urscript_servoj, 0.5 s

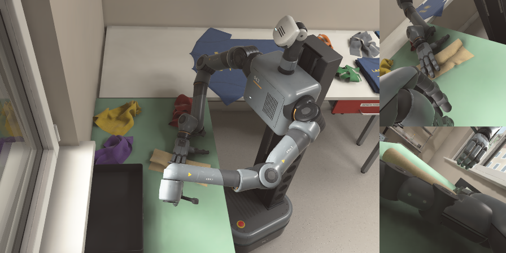R joints 9 55 -58 111 -6 -9 47, 468 -66 736, 28 33 -90, 60 68 43, 96, tips 124 1 32, 34 144 95, 6 153 101, -22 145 97. L joints 60 33 -35 60 91 -105 -91, 621 162 883, 3 3 -100, 58 82 4, 7, tips 17 -35 124, 25 -58 125, 6 -58 124, -14 -59 121. Torso joints 608. Base. Camera 1052 847 2133, -39 -58 -72, -87 48 8
servoj([0.1653, 0.9622, -1.0066, 1.9381, -0.1050, -0.1506, 0.8154]) # right
rq_move(0) # right
set_thumb([0.124, 0.001, 0.032]) # right
set_index([0.034, 0.144, 0.095]) # right
set_middle([0.006, 0.153, 0.101]) # right
set_ring([-0.022, 0.145, 0.097]) # right
servoj([1.0541, 0.5691, -0.6137, 1.0477, 1.5941, -1.8243, -1.5968]) # left
rq_move(237) # left
set_thumb([0.017, -0.035, 0.124]) # left
set_index([0.025, -0.058, 0.125]) # left
set_middle([0.006, -0.058, 0.124]) # left
set_ring([-0.014, -0.059, 0.121]) # left
set_torso([0.608])
set_base([0.000, 0.000, 0.0000])

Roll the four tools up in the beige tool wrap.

servoj([0.2058, 0.9314, -1.0311, 1.9091, -0.0919, -0.1680, 0.8144]) # right
set_index([0.034, 0.143, 0.096]) # right
set_middle([0.006, 0.152, 0.102]) # right
set_ring([-0.022, 0.144, 0.097]) # right
servoj([1.0549, 0.5685, -0.6138, 1.0459, 1.5940, -1.8245, -1.5976]) # left
set_thumb([0.017, -0.034, 0.124]) # left
set_index([0.025, -0.059, 0.125]) # left
set_middle([0.006, -0.058, 0.125]) # left
set_ring([-0.014, -0.058, 0.121]) # left
